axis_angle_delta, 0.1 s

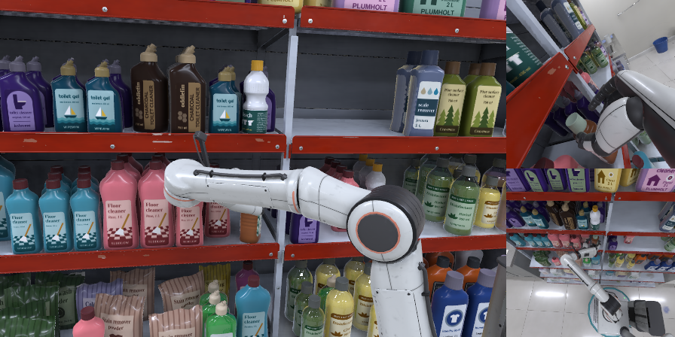R 245 -553 1230, -21 -91 -37, -97 23 -1, 34, tips 22 28 176, 21 105 178, 9 62 105, -14 58 92, -30 55 83. Camera 439 440 1553, -19 -95 -26, -98 18 4

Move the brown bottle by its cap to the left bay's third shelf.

position: 0.0 4.3 0.1; rotation: 0.75 0.58 -0.32 0.5; gripper: 3.4; thumb: 0.0 0.0 0.0; index: 0.0 0.0 0.0; middle: 0.0 0.0 0.0; ring: 0.0 -0.1 0.2; little: 0.0 0.1 0.1
